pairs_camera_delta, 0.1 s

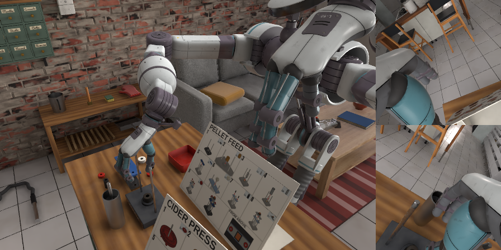R -168 159 942, 2 87 50, -85 28 -45, 48, tips 21 24 153, 34 93 155, 9 92 155. L 157 -5 426, 3 86 51, 76 -34 55, 119, tips 21 14 152, 30 -130 154, 6 -130 154. Base. Camera 793, -3 -86 -51

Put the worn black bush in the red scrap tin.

R: position x=+15 y=+31 z=+27 rotation rx=+0.4 ry=+0.2 rz=-0.5 grip=+1 thumb thumb_x=+0 thumb_y=+0 thumb_z=+0 index index_x=+0 index_y=+0 index_z=+0 middle middle_x=+0 middle_y=+1 middle_z=+0 | L: position x=+0 y=+1 z=-1 | base forward=+0 left=+0 turn_left=+0.0
